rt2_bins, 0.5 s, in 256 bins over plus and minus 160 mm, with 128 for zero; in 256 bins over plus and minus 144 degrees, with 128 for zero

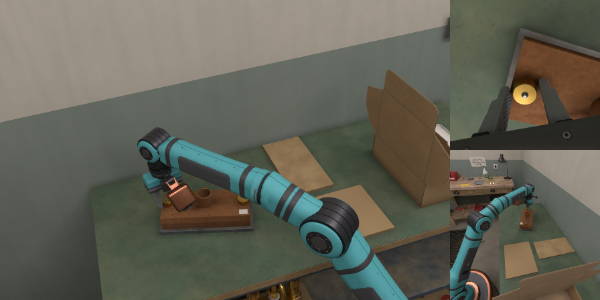R 903 365 83, -1 1 -100, -9 -100 0, 39. Base. Camera -183 754 1138, 69 -39 -61, -55 -83 -8

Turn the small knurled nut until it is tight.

0 128 128 128 128 128 87 212 128 128 128
